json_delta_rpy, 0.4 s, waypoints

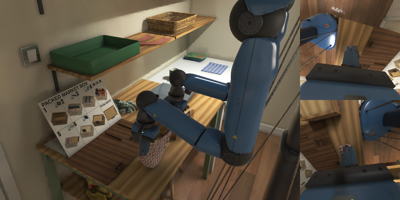R 375 -34 195, 4 0 -100, -100 7 -4, 2. L 385 199 195, 4 0 -100, 100 4 4, 2. Base. Camera 6 806 815, 44 -76 -48, -86 -51 0

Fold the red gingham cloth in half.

{"right": {"position": {"x": -13.4, "y": -3.1, "z": 41.7}, "rotation": {"roll": -0.5, "pitch": -3.1, "yaw": 2.9}, "grip": 0.03}, "left": {"position": {"x": -16.2, "y": -0.3, "z": 42.7}, "rotation": {"roll": 0.2, "pitch": -3.3, "yaw": -2.4}, "grip": 0.05}, "base": {"forward": -0.1, "left": 0.1, "turn_left": 0.0}}
